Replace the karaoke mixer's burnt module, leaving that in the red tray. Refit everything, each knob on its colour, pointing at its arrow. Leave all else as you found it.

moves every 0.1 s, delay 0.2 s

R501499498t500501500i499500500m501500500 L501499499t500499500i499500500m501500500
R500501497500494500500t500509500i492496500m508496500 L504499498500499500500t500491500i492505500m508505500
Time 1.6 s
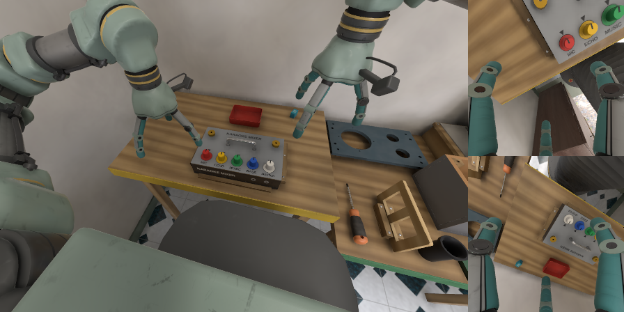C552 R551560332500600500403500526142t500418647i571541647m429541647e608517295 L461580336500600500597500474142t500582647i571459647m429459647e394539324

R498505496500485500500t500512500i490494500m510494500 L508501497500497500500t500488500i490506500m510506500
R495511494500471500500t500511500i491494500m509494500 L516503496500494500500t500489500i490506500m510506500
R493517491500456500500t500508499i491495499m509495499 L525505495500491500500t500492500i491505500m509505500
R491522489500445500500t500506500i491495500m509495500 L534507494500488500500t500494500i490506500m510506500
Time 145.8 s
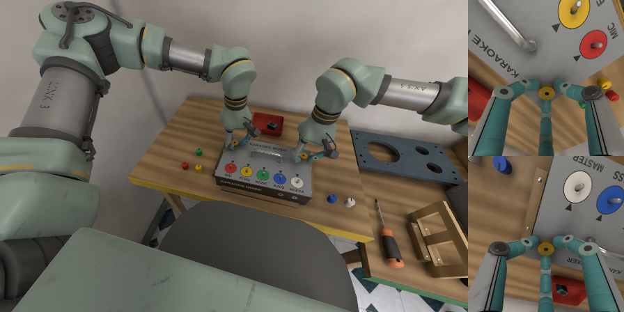C552 R558604338500600500407500536028t500477646i519511646m481511646e615539296 L504604352499600500466499406029t500524647i520490647m481489647e437527341

R500499499500430500500t500499500 L499499499500431500500m499500500
R499498499500430500500 L500499499500430500500
R499498499500430500500 L500499499500431500500
R500499499500431500500 L500499499500431500500
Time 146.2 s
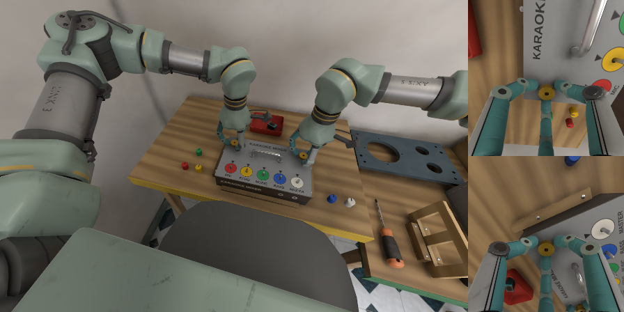C552 R558604338500600499411500455031t500477646i520511646m480512646e614535296 L504604352499600500548500412032t500524647i521489647m480489647e436530342

R500499499500431500500 L500498499501431500500i500499500m500499500
R500499499501431500500 L500499499501430500500
R500498499501431500500 L500499499501430500500
R500499498500431500500 L499499499500430500500
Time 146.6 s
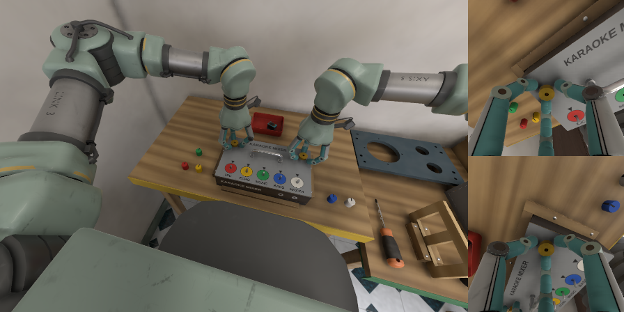C552 R558604338501600499474500403031t500476646i521512646m480512646e613531296 L504604352500600499597500476032t500524647i521488647m480489647e435534342

R500498499500431500500 L499499499500431500500
R499499499500430500500 L499498499500431500500
R500499499500430500500 L500499498500431500500e500519502
R500499499500430500500 L500499499501431500500
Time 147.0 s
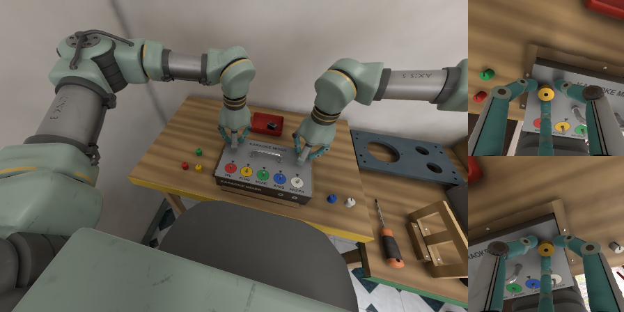C552 R558604338501600500554500416031t500476646i521512646m480512646e612528296 L504604352500600499582500557032t500524647i521488647m480488647e434538343

R500498499500431500500 L500499498500431500500
R500498499500431500500 L500499499500430500500
R500498499500431500500 L500499499500430500500
R500499499500430500500 L500499499500430500500
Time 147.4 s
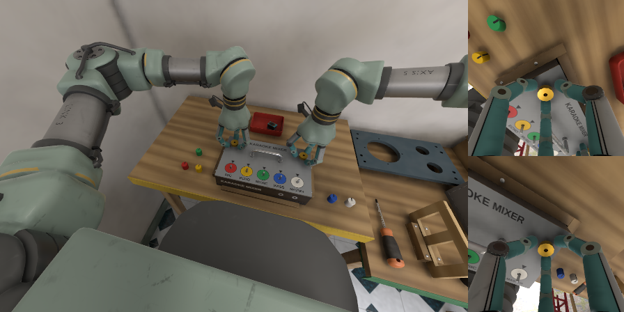C552 R558604338500600501599500485031t500476646i521512646m480512646e611525295 L504604352501600500513500599032t500524647i521488647m480488647e434544343

R500499499500430500500 L500498499501431500500
R500499499500431500500 L500499499501431500500
R499499499500431500500 L500499498500431500500
R500499499500431500500 L500499498500431500500
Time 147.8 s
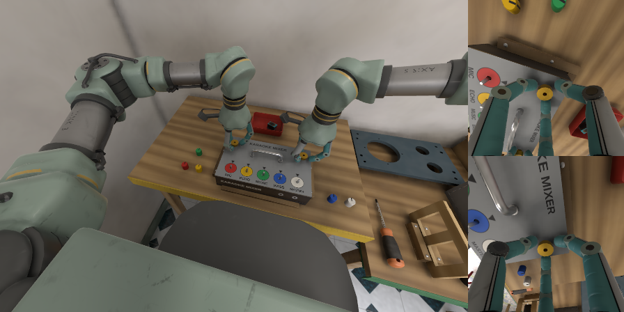C552 R558604338500600500577500563031t500476646i521512646m480512646e610523295 L504604352501600500434500575032t500524647i521488647m480488647e434549343

R500499499500432500500t500503500i497498500m503498500 L500499499500432500500t500495500i496502500m504503500
R500498499500440500500t500504500i496498500 L500499499500440500500t500494500i495503500
R500499499500451500500t500504500i496498500m504498500 L500499499500452500500t500494500m504503500
R500499499500470500500t500504500i496498500m504498500 L500499499500470500500t500494500i495503500m505503500
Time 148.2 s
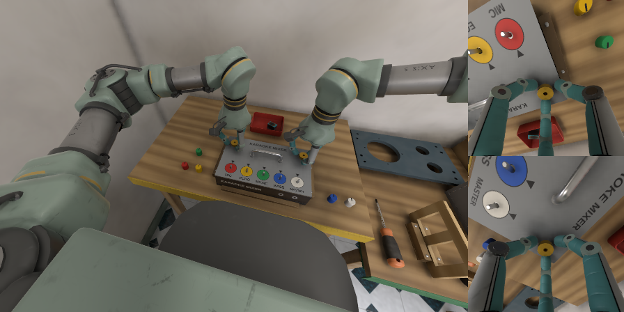C552 R558604338500600500505500600030t500477646i520511646m480511646e610521295 L504604352500600501400500502031t500523647i520488647m480488647e435555343

R500499499500488500500t500499500i496498500 L500499499500488500500t500499500i499500500m505503500
R500499499500510500500t500502499i497498499m502499499e497499502 L500499499500510500500t500493497i492503496m507504496
R500499499500528500500t500508496i491494494m509495495 L500499499500528500500t500488493i484508491m513508491
R500499499500547500500t500514494i484490490m516491491 L500499499500547500500t500484492i481510489m517510489
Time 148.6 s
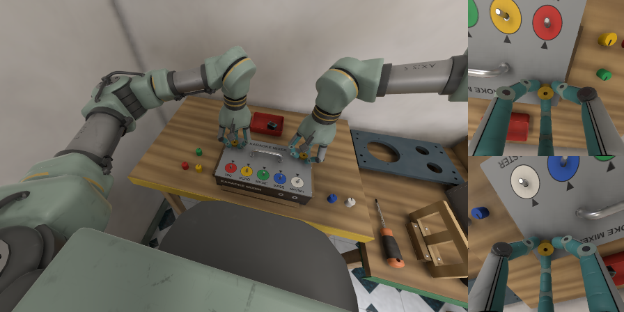C552 R558604338499600500462500593024t500480647i517510647m483510647e609521295 L504604352500600500408500460022t500519648i518491648m484490647e436558344

R500499499500559500500t500515493i482490489m517490490 L500498500500559500500t500489495i486509493m513507493
R500498499500566500500i482491490 L500498500500567500500i487509493
R499498499500569500500i482492490 L500498499500569500500
R499498499500570500500m515489491 L500498499500569500500m513506493
